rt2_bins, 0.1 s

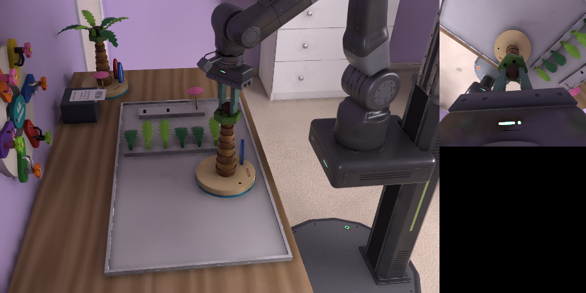R 465 63 241, 0 0 -100, 70 -72 0, 25. Base. Camera 625 1091 838, -11 -81 -57, -99 12 2

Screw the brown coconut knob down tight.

0 128 127 128 128 128 125 161 128 128 128
